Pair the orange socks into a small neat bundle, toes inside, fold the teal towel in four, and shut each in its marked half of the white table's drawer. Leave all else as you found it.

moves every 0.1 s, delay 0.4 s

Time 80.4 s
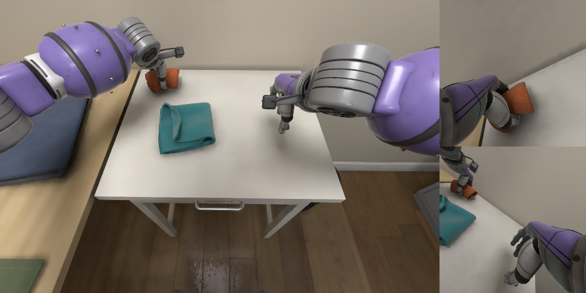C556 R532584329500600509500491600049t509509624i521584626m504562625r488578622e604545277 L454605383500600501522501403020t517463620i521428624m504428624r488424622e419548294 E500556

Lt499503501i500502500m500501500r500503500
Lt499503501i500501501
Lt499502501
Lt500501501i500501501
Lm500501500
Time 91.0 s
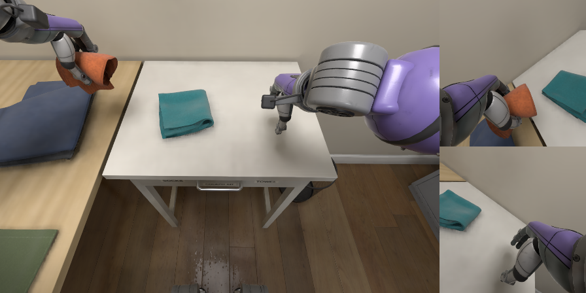C556 R532585329500600508500492600062t515509625i521585625m504585626r487586622e604545277 L429566343500600504494504400025t516474624i521432625m504436626r487439622e380531259 E500556

B497500500
B495500500
B494500500
B493500500
B492500500
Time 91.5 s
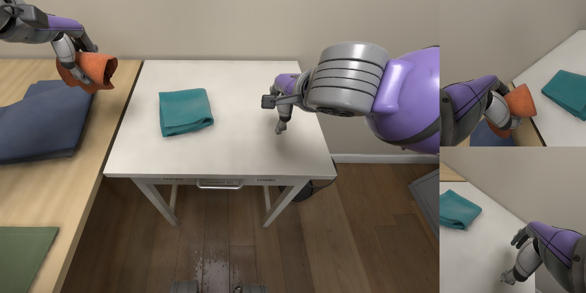C556 R532585329500600508500492600062t515509625i521585625m504585626r487586622e604545277 L429567343500600504494504400025t516474624i521432625m504436626r487439622e380531259 E500556

B491500500
B490500500
B490500500
B490500500
B490500500
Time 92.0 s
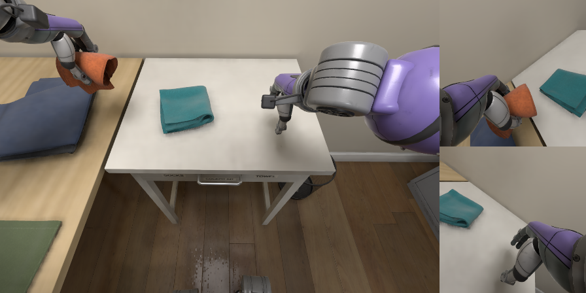C556 R532585329500600508500492600062t515509625i521585625m504585626r487586622e604545277 L429567343500600504494504400025t516474624i521432625m504436626r487439622e380531259 E500556

B490500500
B491500500
B492500499
B493500499
B494500500
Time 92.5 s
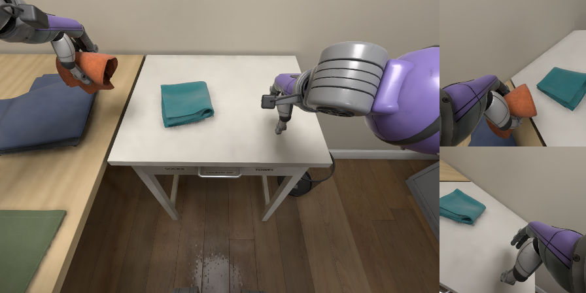C556 R532585329500600508500492600062t515509625i521585625m504585626r487586622e604545277 L429566343500600504494504400025t516474624i521432625m504436626r487439622e380531259 E500556

B496500500
B497500500
hold
hold
B498500500
